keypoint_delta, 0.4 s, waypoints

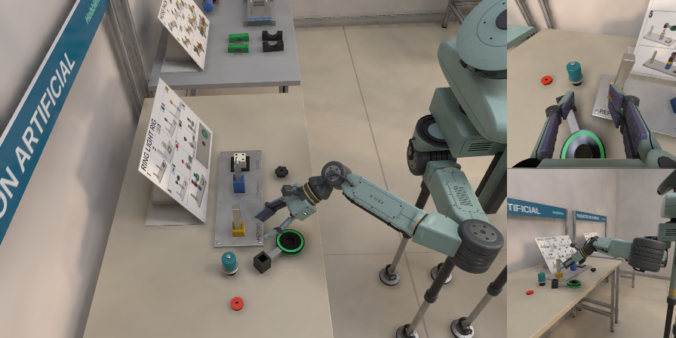R -8 1017 702, -78 58 -22, -26 1 97, 58. Camera 1979, -3 74 67, 100 4 0

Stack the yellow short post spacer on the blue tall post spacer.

R456534521473501547512501553
